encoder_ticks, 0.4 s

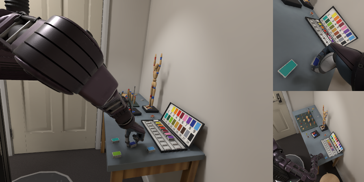R joints 76 72 -115 115 23 -40 76, 435 -277 15, 0 -1 -100, 100 9 0, 16, tips 12 18 105, 13 57 106, 6 36 62, -8 34 55, -18 33 50. Torso joints 591. Base. Camera 177 -667 345, 52 83 -22, 86 -50 12
2911,2867,740,3362,2310,1598,2912,16,12,18,105,13,57,106,6,36,62,-8,34,55,-18,33,50,591,0,0,2048

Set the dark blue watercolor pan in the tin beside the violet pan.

2991,2859,719,3351,2395,1571,2890,0,13,32,101,14,44,102,6,36,58,-8,34,52,-17,33,48,590,0,0,2048
